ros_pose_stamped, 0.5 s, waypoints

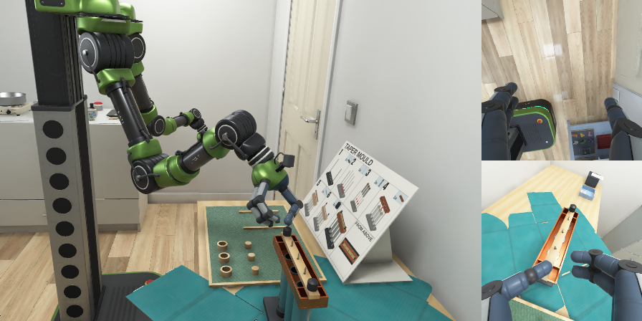R 493 -725 1042, 8 -75 -66, -90 -33 28, 24, tips 0 -21 129, 12 20 131, -12 20 131. L 441 593 750, 1 1 -100, 96 -28 1, 126, tips 0 75 145, 12 -74 147, -12 -74 147. Base. Camera 278 -1360 1407, 18 93 -33, 98 -17 5
right_pose: {position: {x: 0.4931, y: -0.7250, z: 1.0418}, orientation: {x: 0.778, y: -0.473, z: 0.250, w: 0.331}}
right_gripper: {position: 0.0244}
right_thumb: {thumb_x: 0.0000, thumb_y: -0.0213, thumb_z: 0.1294}
right_index: {index_x: 0.0115, index_y: 0.0202, index_z: 0.1308}
right_middle: {middle_x: -0.0115, middle_y: 0.0201, middle_z: 0.1309}
left_pose: {position: {x: 0.4412, y: 0.5933, z: 0.7498}, orientation: {x: 0.801, y: 0.599, z: 0.006, w: 0.001}}
left_gripper: {position: 0.1261}
left_thumb: {thumb_x: 0.0000, thumb_y: 0.0752, thumb_z: 0.1454}
left_index: {index_x: 0.0115, index_y: -0.0741, index_z: 0.1465}
left_middle: {middle_x: -0.0115, middle_y: -0.0741, middle_z: 0.1465}
base: {forward: 0.0000, left: 0.0000, turn_left: 0.000}

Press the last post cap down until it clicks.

right_pose: {position: {x: 0.4934, y: -0.7259, z: 1.0292}, orientation: {x: 0.778, y: -0.472, z: 0.250, w: 0.331}}
right_gripper: {position: 0.0250}
right_thumb: {thumb_x: 0.0000, thumb_y: -0.0217, thumb_z: 0.1296}
right_index: {index_x: 0.0115, index_y: 0.0203, index_z: 0.1310}
right_middle: {middle_x: -0.0115, middle_y: 0.0203, middle_z: 0.1310}
left_pose: {position: {x: 0.4411, y: 0.5934, z: 0.7497}, orientation: {x: 0.801, y: 0.599, z: 0.005, w: 0.000}}
